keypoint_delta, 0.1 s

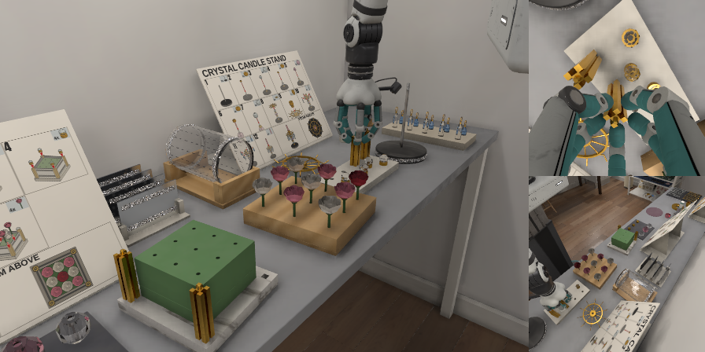R 223 333 965, 0 100 0, -66 0 -75, 24, tips 0 -20 147, 20 -6 147, 12 17 147, -12 16 147, -20 -7 147. Base. Camera 431, -1 41 91, 100 3 0

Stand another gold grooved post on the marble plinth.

R500500500494500493506500506t500505500i494502500m497496500r503496500l506502500
